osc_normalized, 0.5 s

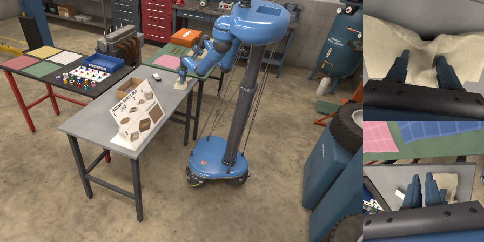R 459 -350 162, 42 6 -90, -91 2 -42, 12. L 469 -163 14, 0 -1 -100, -5 100 -1, 52. Base. Camera -237 1626 1093, 28 -73 -62, -91 -40 6

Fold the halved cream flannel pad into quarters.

[0.000, 0.000, 0.000, 0.000, 0.000, 0.000, 0.74, -0.008, 0.020, 0.000, 0.002, -0.003, -0.002, -0.51, 0.000, 0.000, 0.000]
